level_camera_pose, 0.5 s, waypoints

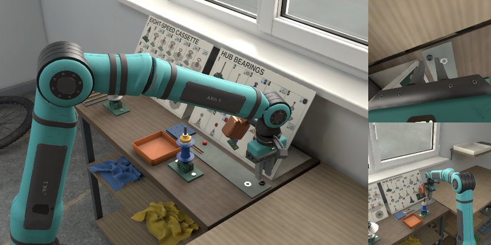R 236 824 1002, 0 100 0, -86 0 -52, 26. Camera 873, 0 54 84, 100 0 0
R559706500500600500414500448026

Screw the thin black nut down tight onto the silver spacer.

R559713501500600500415500448026
